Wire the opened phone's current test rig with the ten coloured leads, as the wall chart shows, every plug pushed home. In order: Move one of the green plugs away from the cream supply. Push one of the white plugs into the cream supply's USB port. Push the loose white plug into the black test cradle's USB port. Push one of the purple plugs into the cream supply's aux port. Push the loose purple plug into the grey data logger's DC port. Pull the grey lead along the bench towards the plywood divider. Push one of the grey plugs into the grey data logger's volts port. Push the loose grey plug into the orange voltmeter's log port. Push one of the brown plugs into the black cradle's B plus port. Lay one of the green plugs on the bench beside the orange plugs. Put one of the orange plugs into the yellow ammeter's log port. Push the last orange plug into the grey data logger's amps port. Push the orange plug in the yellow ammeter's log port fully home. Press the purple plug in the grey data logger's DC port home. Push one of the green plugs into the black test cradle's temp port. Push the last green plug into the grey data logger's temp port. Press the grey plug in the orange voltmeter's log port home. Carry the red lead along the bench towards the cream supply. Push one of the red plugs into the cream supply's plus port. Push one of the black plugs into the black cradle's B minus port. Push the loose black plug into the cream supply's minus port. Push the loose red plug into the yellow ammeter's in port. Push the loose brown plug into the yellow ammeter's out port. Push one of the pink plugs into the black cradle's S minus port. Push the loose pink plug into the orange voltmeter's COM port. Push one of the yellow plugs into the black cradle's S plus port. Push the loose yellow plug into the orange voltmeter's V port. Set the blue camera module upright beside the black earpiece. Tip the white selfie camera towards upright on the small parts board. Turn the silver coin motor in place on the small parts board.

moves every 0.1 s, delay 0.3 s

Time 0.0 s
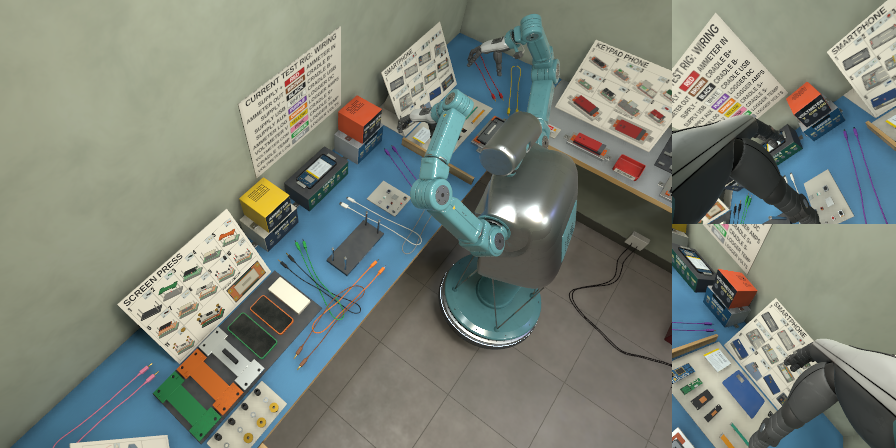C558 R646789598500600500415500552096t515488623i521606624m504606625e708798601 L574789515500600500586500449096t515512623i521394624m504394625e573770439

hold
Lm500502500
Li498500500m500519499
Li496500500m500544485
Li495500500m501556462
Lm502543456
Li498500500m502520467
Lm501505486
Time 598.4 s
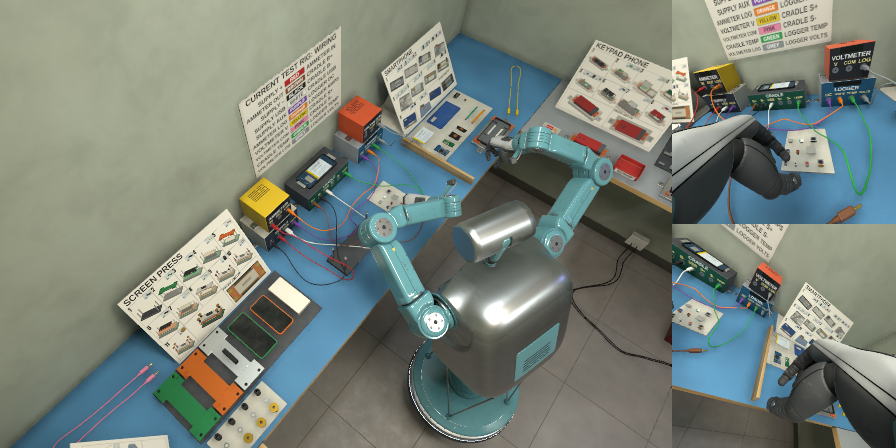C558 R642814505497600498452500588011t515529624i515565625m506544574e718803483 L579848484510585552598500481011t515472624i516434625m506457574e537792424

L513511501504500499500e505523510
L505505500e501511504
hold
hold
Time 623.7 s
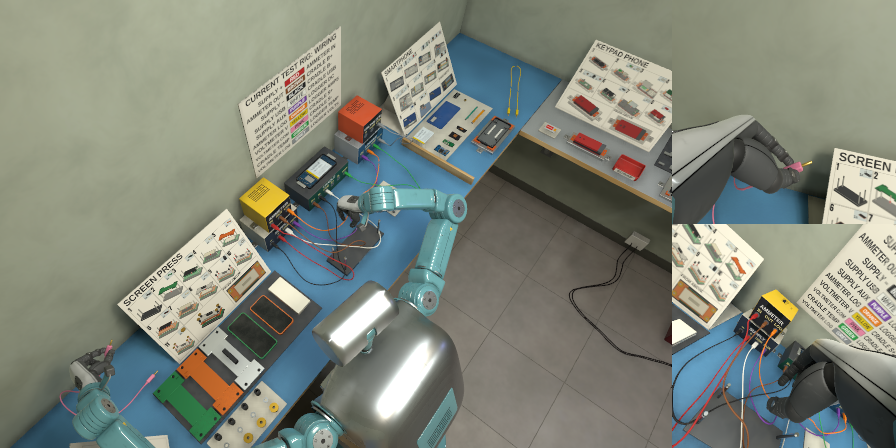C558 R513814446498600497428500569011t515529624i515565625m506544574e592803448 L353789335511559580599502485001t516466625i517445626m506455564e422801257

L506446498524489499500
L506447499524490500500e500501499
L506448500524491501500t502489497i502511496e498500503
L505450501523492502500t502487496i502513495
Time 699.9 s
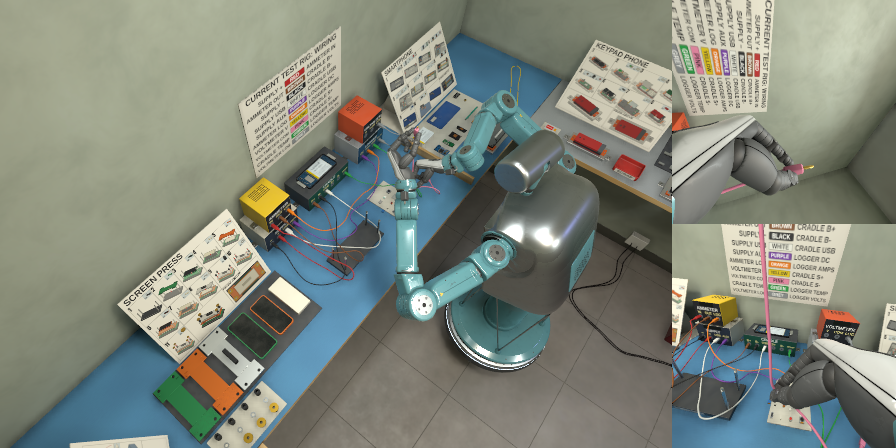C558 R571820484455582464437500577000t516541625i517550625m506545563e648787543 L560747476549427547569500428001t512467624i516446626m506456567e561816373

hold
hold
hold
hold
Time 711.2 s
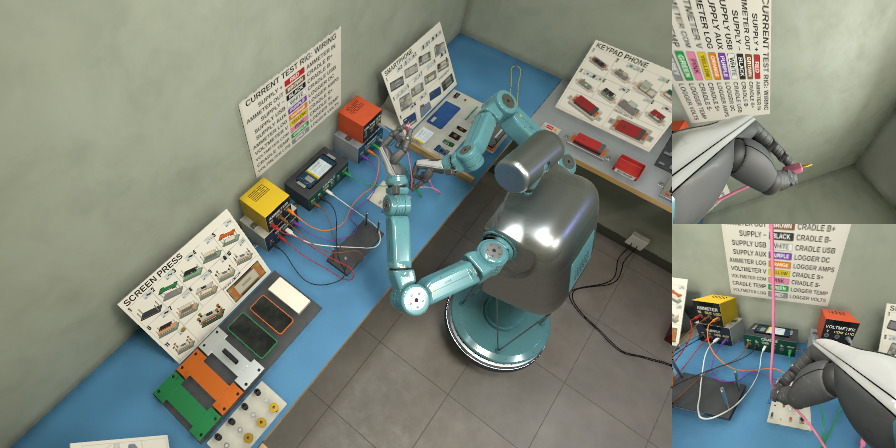C558 R571821484455582464437500577000t516541625i517551625m506545563e648788543 L555747481553432550569500428001t511466624i516445626m506456568e557819379

hold
Lm500500501
hold
hold
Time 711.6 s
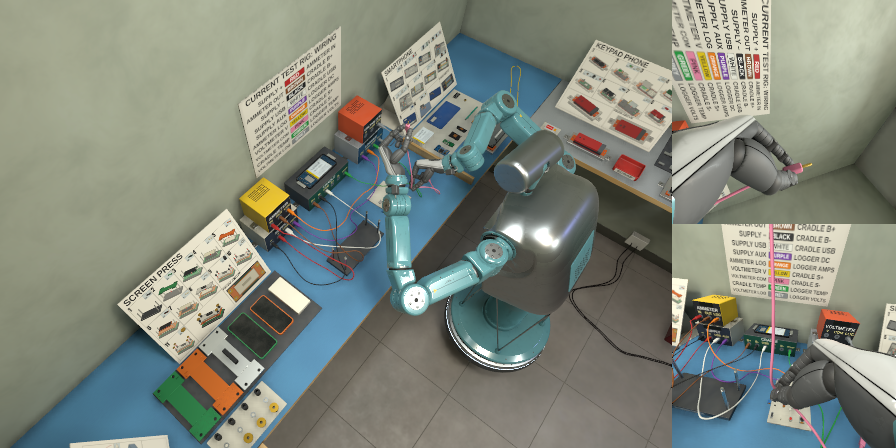C558 R571820484455582464437500577000t516541625i517551625m506545563e648788543 L555747481553432550569500428001t512467624i516445626m506456569e557819379

Lt501491498i501508497
Lt501490497i502509496m500500498
Li502510496m500500497
Li501509497
Lm500500497
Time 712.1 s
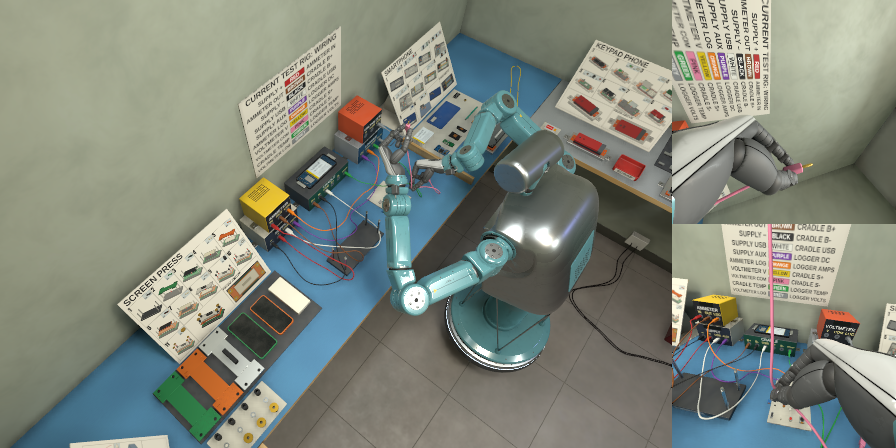C558 R571821484455582464437500577000t516541625i517551625m506545563e648788543 L555747481553432550569500428001t511466624i516445626m506456569e557819379

Lm500500497
hold
hold
hold
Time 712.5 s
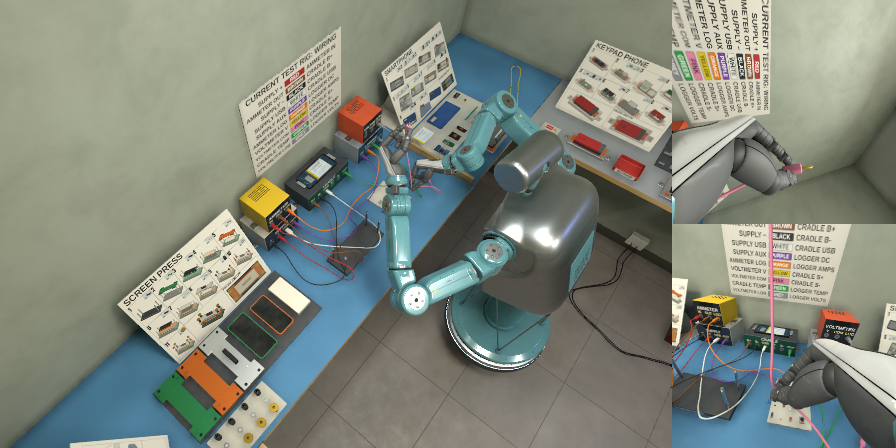C558 R571821484455582464437500577000t516541625i517551625m506545563e648788543 L555747481553432550569500428000t510466624i516445626m506456565e557819379

hold
hold
hold
hold
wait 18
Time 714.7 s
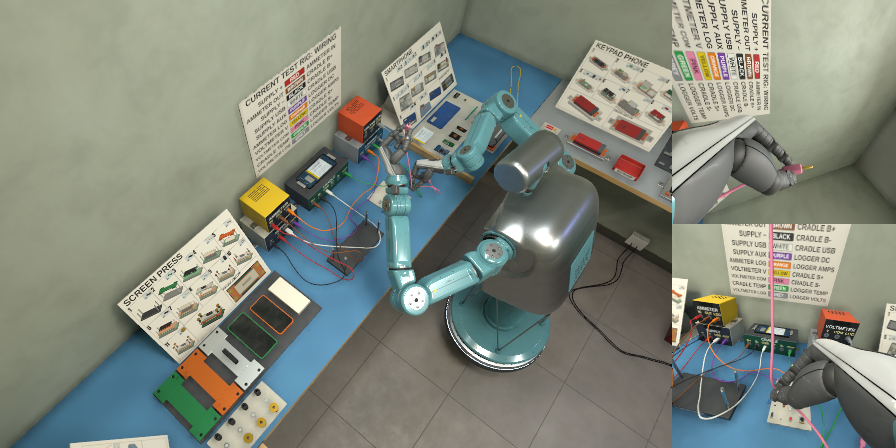C558 R571821484455582464437500577000t516541625i517551625m506545563e648788543 L555747481553432550569500428000t510466624i516445626m506456564e557819379

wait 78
R501500502e499500500 L498502502497499499500e499504501
R502500504e503499504 L497506504494498498500
R504500508 L496511507491497497500
R507498511500501500500 L497513508489497496500
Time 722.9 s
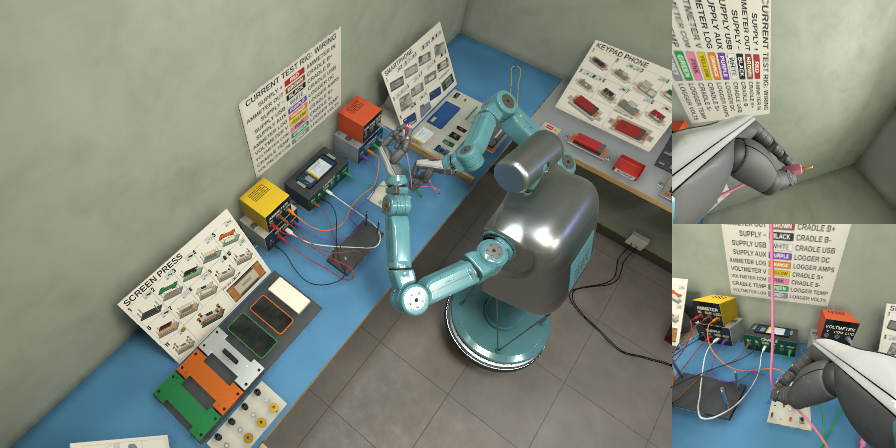C558 R571821484455582464437500577000t516542625i517551626m506545563e648788543 L555747481553432551569500428000t510466624i516445626m506456564e557819380

R508500515 L495516511486496496500e497508505
R508499517499502500500 L495517512486496498500e497505505
R509499518 L497515511488497502500
R510498518500502501500 L499512509490497505500
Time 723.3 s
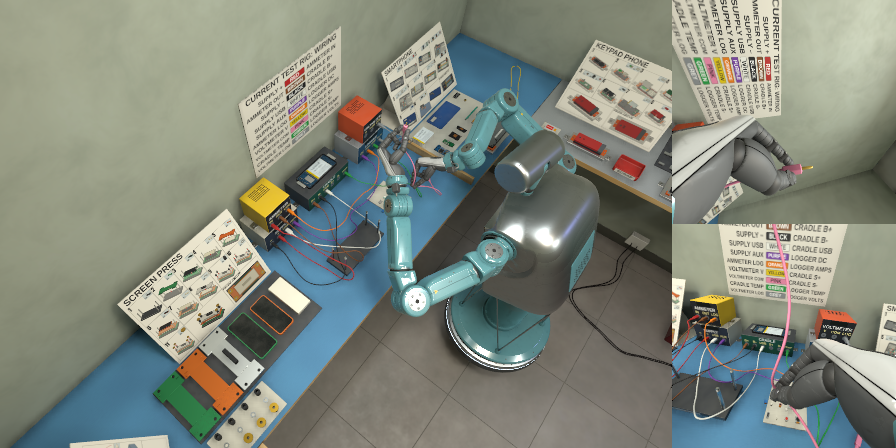C558 R573820488455582464437500578000t516542625i517551626m506545563e651787547 L553752484547437562572486431000t510466624i516445626m506456564e557820379

R509499518500502501500 L499511510490497508500
R508500517500502500500 L500511510489498510500
R507501517499502500500 L501510510489498512500
R507501518499503501500 L502509510488497513500
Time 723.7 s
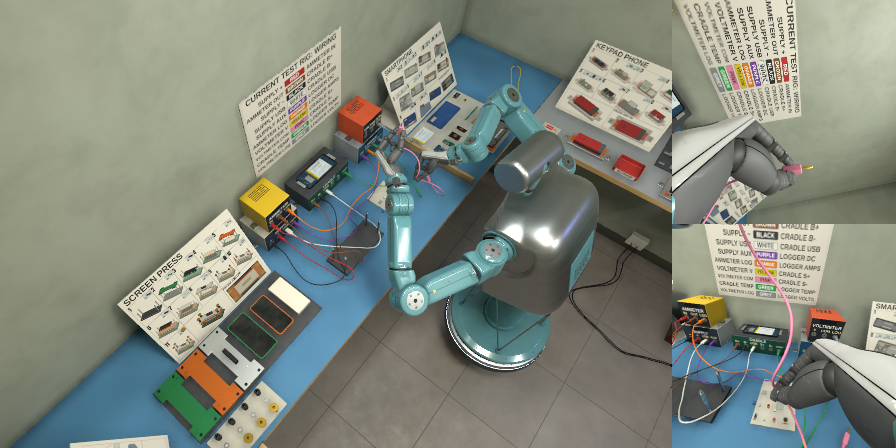C558 R577820495453581465439500579000t516542625i517551626m506545563e656788553 L551759489546451574576478438000t510466624i516445626m506456564e556820381

R506502521499503501500 L502509510488497514500
R505503523499503501500 L502510510488496514500
R505504525499504501500 L500512510489495513500
R505504525499504502500 L498514509489494512500
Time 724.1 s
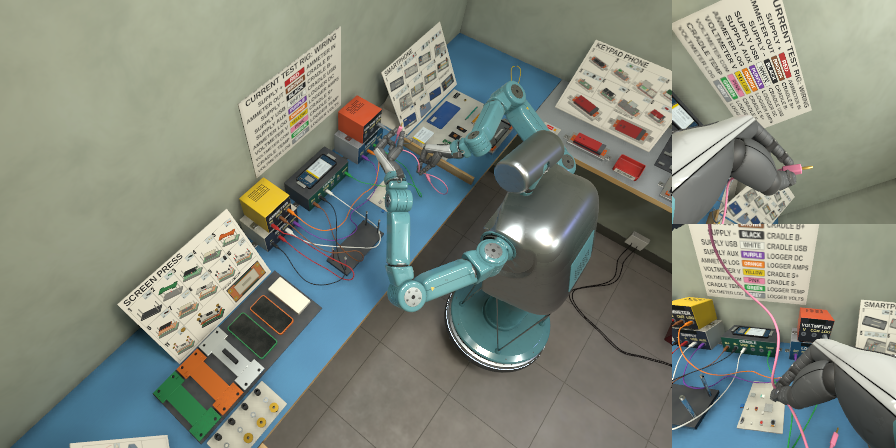C558 R580820503451580465442500582000t516542625i517551626m506545563e661790559 L552764494550473582581482445000t510466624i516445626m506456564e555818385

R504505525499504502500 L496519511487492512500
R503506525499504502500 L494522513486490513500
R503505524499504502500 L493524514486488512500
R503504521499504502500 L493525514486487510500
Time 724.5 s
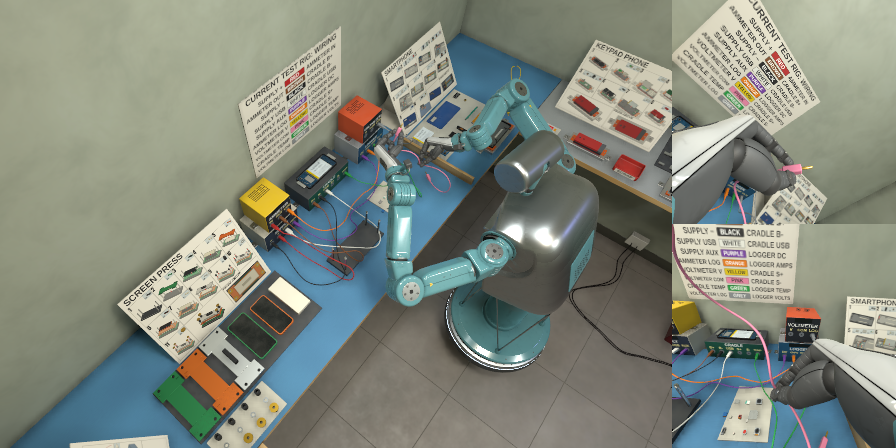C558 R582822513448578467446500584000t516542625i517551626m506545563e667793565 L552771498547496588588490453000t510466624i516445626m506456564e554816388

R502504518499503501500 L493524514487487508500
R502503515499503501500 L494522513488489506500t502489497i502511496m500499499
R501502511 L495517509491492504500t503491498i502510497
R501501507 L497510506494494503500
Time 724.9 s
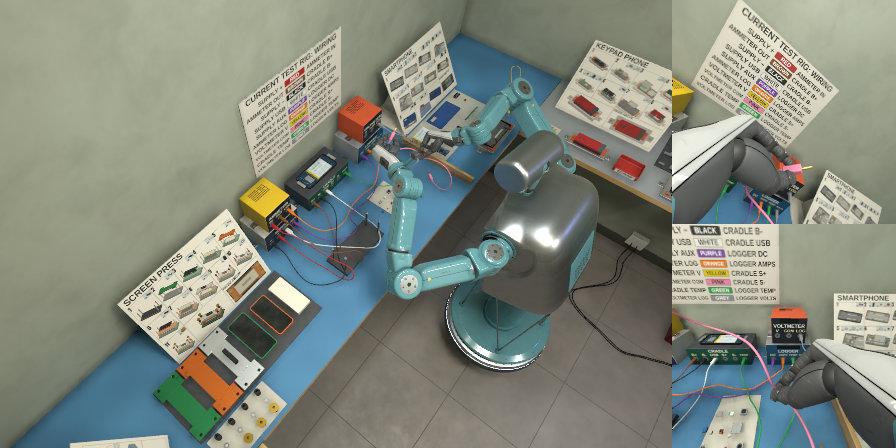C558 R583824523444576469451500587000t516542625i517551626m506545563e672797570 L548782504529522593596497471000t510466624i516445626m506456564e552813394

R500501503500501500500 L498505503t503491498
Li501509497
R500500500
hold
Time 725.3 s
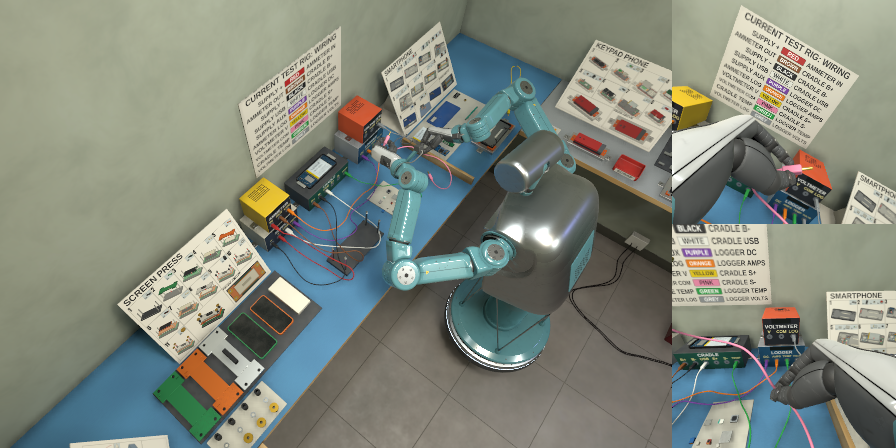C558 R583824527442576469453500588000t516542625i517551626m506545563e674798571 L546789508517534593598500482000t510466624i517446626m506455563e551812398

hold
hold
R500501502 L499504501498498500500
R500502503500500501500 L497508503497495501500
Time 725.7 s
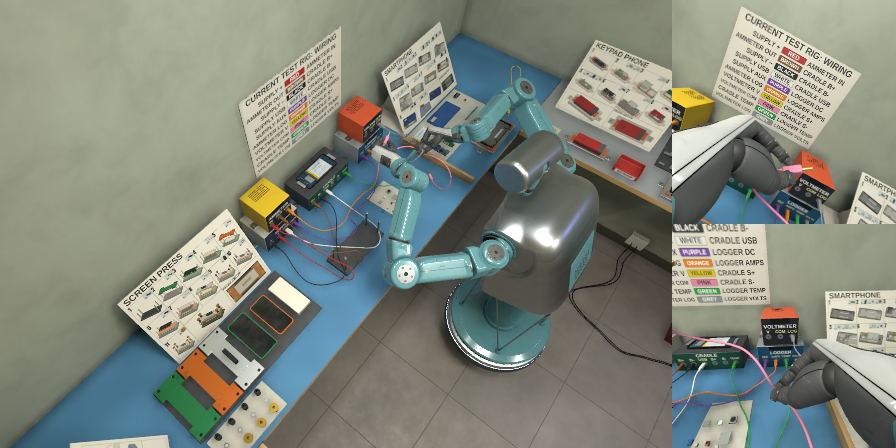C558 R583824528442576470454500589000t516542625i517551626m506545563e674798571 L546789508517534593598500482000t509466624i517446626m506455563e551812398

R499504505500501501500 L494514507495491501500
R499506507500502501500 L492520510492488500500
R499507509499502501500 L491525511491486500500
R499508510499502501500 L490528512490484500500
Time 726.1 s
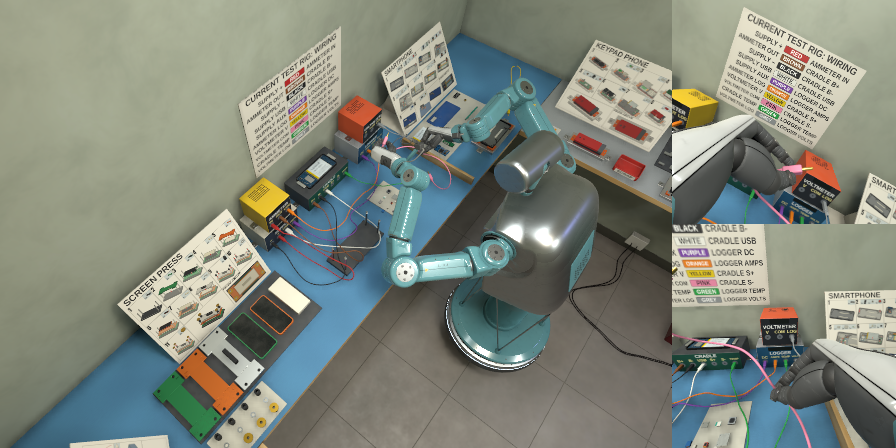C558 R583825529441575470454500589000t516542625i517551626m506545563e675799571 L544792509510538592599500489000t509466624i517446626m506455563e551811401

R498509511499502502500e505504503 L491529512490483500500
R498509512499502502500 L491528511491482499500t502488497i501511496
R498509512499502502500 L491529508491482499500t502487496i502512495
R497510511499502502500 L491531506491482498500t503490498i501509497
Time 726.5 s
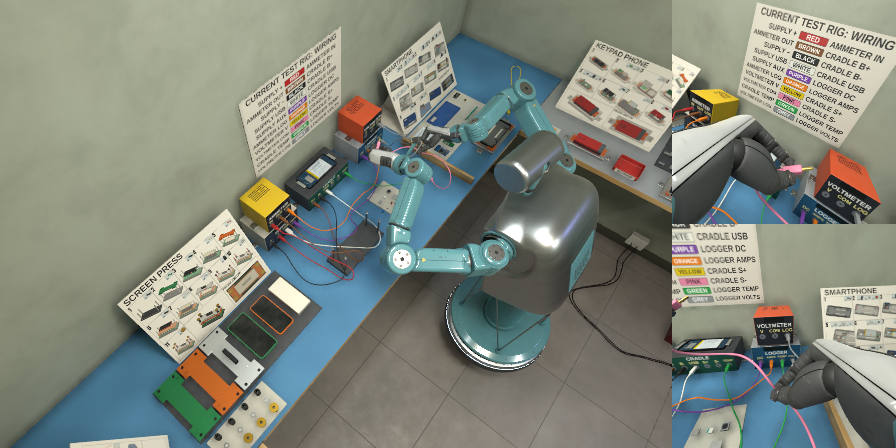C558 R582829534439573471457500590000t516542625i517551626m506545563e676801573 L539806514488552585599500514000t509466624i517446626m506455563e550810412

R497510511500503502500 L489533503492481497500
R498509509 L488533501492479497500t504490497i501509497e504497527
R498508507500502501500 L487534500492479496500t504491498e506491525
R497507506499502502500 L487533499493479496500t503489497i502511496e508488525
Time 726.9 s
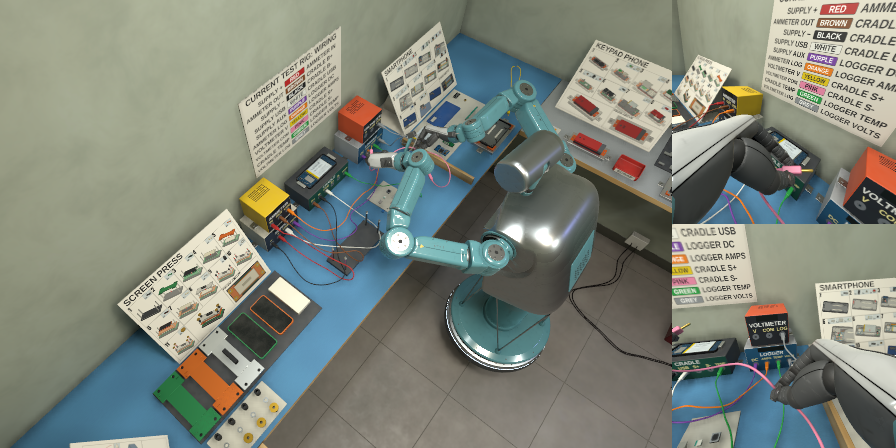C558 R581832538436572472460500592000t516541625i517551626m506545563e678804574 L534817516471561574593500537000t508465624i516446626m506455563e550810424

R497508504 L488532499494481496500t503487496i503513495e509489525
R497508504499501501500 L489530500494482495500t502485495i502514494e510490526
R497508504500501501500 L490529501495483495500t502483494i502515494e510493525
R497509505500502501500 L491527501495484495500t504483494i502516493e511494525
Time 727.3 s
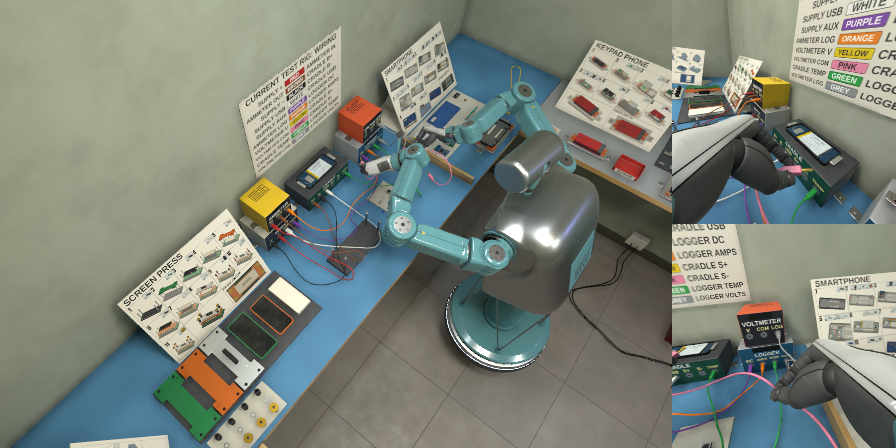C558 R580836540434570473462500593000t516541625i517551626m506545563e678807575 L528832515455569556578500563000t508465624i517447626m506455563e553806435

R497509504 L492525501496485496500t505482494i503517493e511497523
R497508504499501501500 L492523501497486496500e511499523
R497507504499501502500 L492522502497489496500t507487496i502514494e510502521
R497508504 L492519503498491496500t508486496e509503519
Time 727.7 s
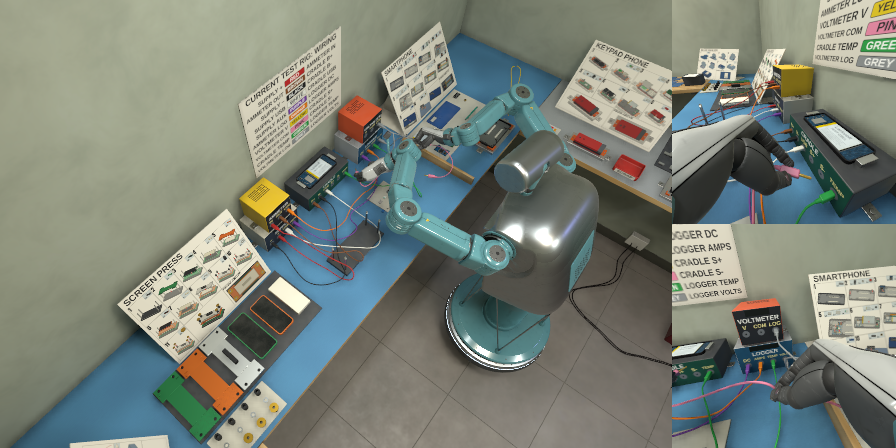C558 R579839542433569474464500593000t516541625i517551626m506545563e678809576 L524844514448576539561500579000t504463622i517448625m506455563e558804445

R498507503500501501500 L493518504498492497500t515486497i501514494e508508516
R498506502500501501500 L492517504498492497500t515487498i501512495e508511517
R498505502500501501500 L492516504498494497500t516489498i502510496
R499505502 L493513504499495498500t515489499i501509497
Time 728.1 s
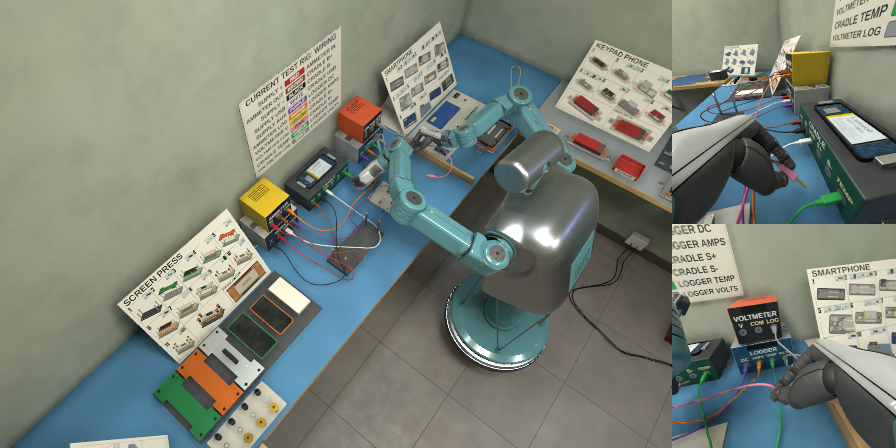C558 R578842544431568474465500594000t516541625i517551625m506545563e678812576 L520852515447580529548500588000t500461621i517452624m506455563e562805454

R499503501 L495510503500496499500t515486497i502510496
R500502501 L497507502500497499500t512487497i501510496
Lt509490498i502508497
R500500500 Lt508490498
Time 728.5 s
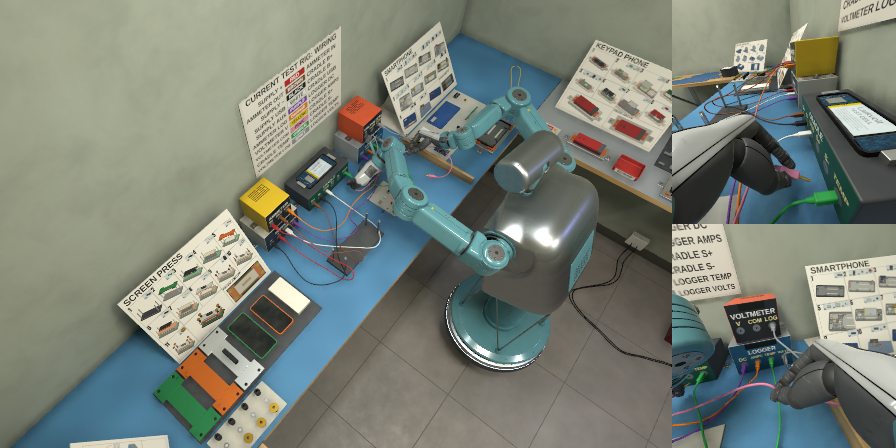C558 R577844545430567475466500594000t516541625i517551625m506545563e677813576 L517858516448582523541500591000t505465624i517449626m506455563e565810459

Lt507491498i501509497
hold
hold
hold
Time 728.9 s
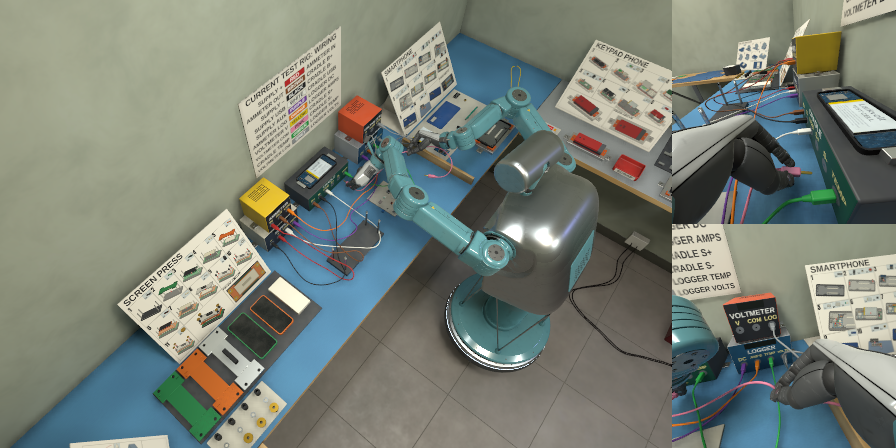C558 R577845545430567475466500594000t516541625i517551625m506545563e677813576 L517859517448583522539500592000t507465624i518448626m506455563e565811460

hold
hold
hold
hold
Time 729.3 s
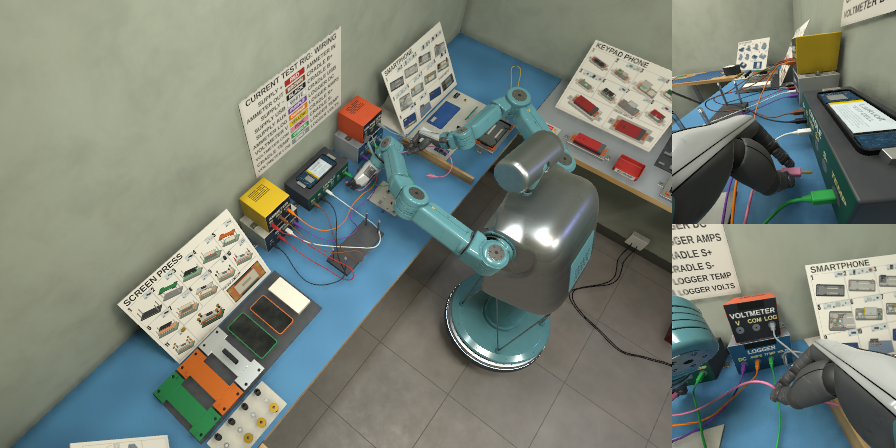C558 R577845545430567475466500594000t516541625i517551625m506545563e677813576 L517859517448583522540500592000t507467624i517448626m506455563e565811460

hold
hold
hold
hold
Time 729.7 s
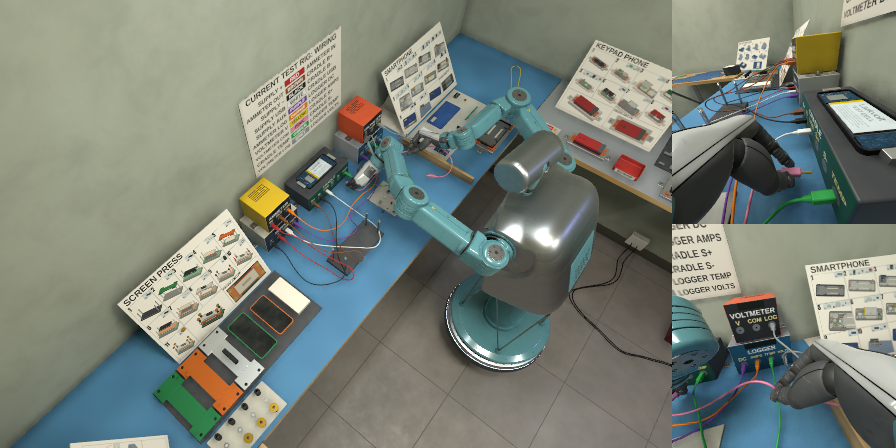C558 R577845545430567475466500594000t516541625i517551625m506545563e677813576 L517859517448583522540500592000t507467624i517448626m506455563e565811460

hold
hold
hold
hold
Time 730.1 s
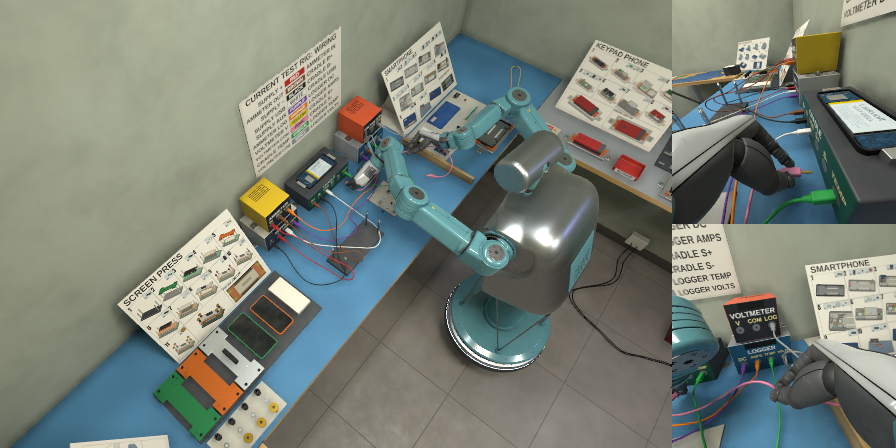C558 R577845545430567475466500594000t516541625i517551625m506545563e677813576 L517859517448583522540500592000t507467624i517448626m506455563e565811460

hold
hold
hold
hold
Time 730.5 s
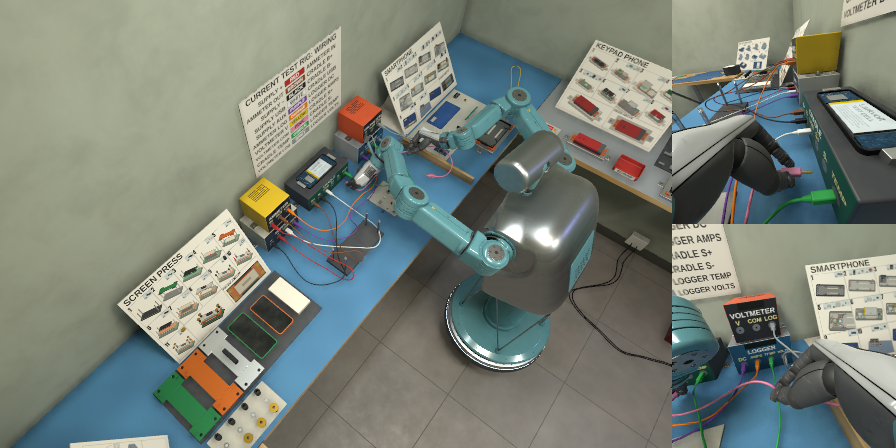C558 R577845545430567475466500594000t516541625i517551625m506545563e677813576 L517859517448583522540500592000t507467624i517448626m506455563e565811460

hold
hold
hold
hold
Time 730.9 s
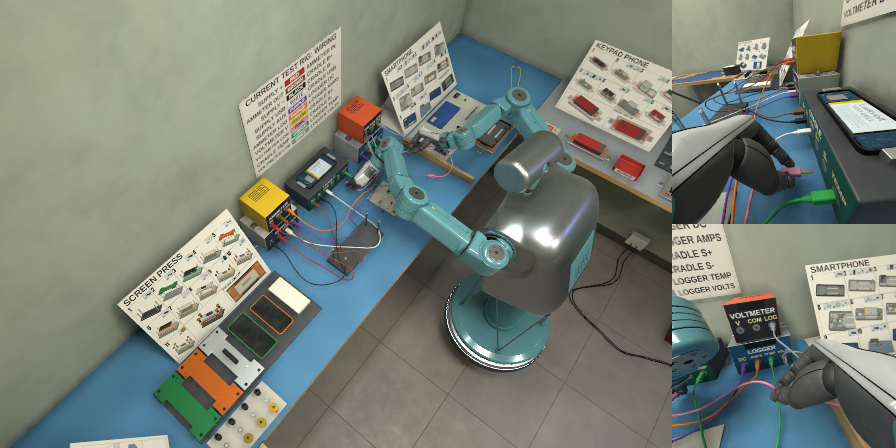C558 R577845545430567475466500594000t516541625i517551625m506545563e677813576 L517859517448583522540500592000t507467624i517448626m506455563e565811460

hold
hold
hold
hold
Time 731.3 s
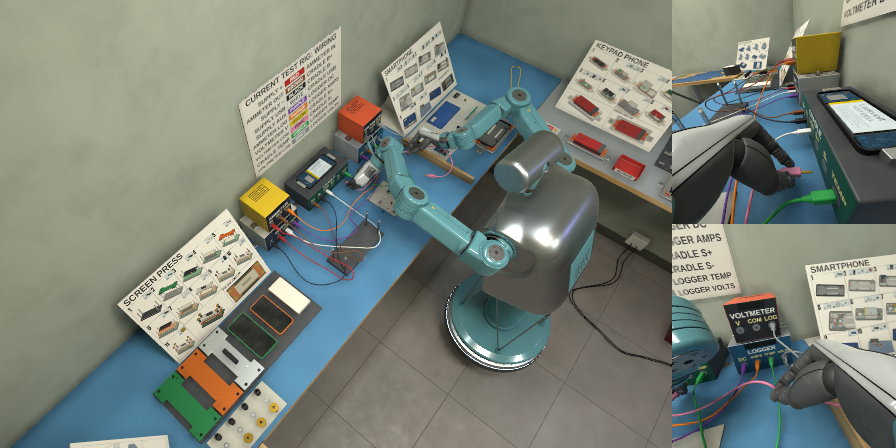C558 R577845545430567475466500594000t516541625i517551625m506545563e677813576 L517859517448583522540500592000t507467624i517448626m506455563e565811460

hold
hold
hold
hold
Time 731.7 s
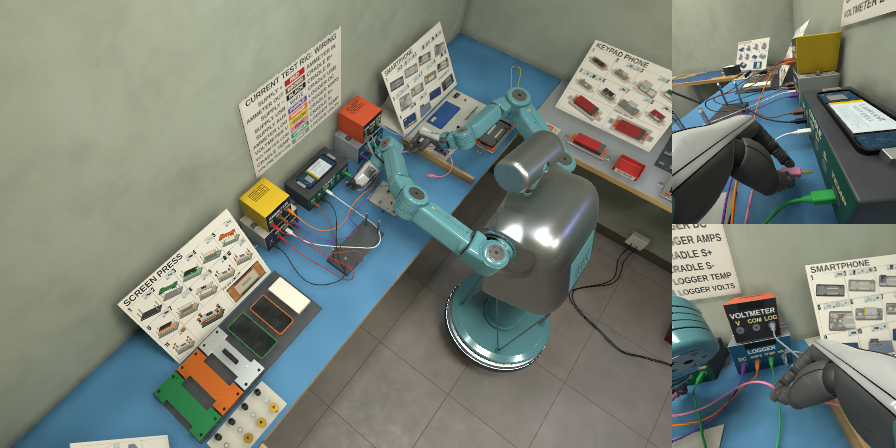C558 R577845545430567475466500594000t516541625i517551625m506545563e677813576 L517859517448583522540500592000t507467624i517448626m506455563e565811460

hold
hold
hold
hold
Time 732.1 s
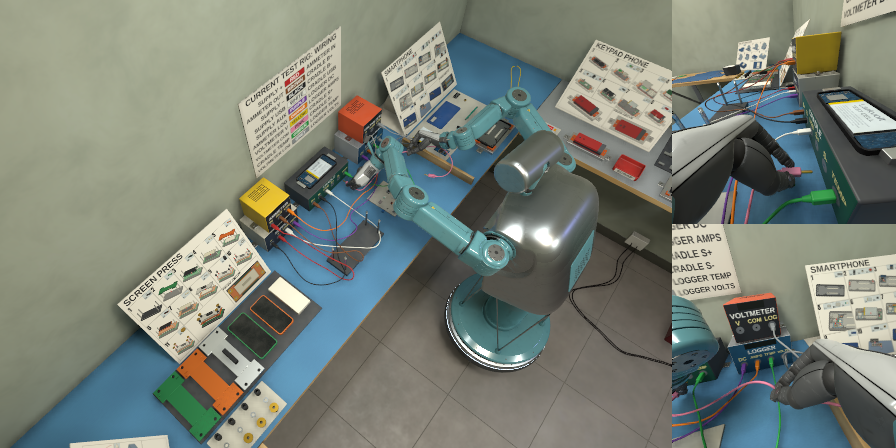C558 R577845545430567475466500594000t516541625i517551625m506545563e677813576 L517859517448583522540500592000t507467624i517448626m506455563e565811460

hold
hold
hold
hold
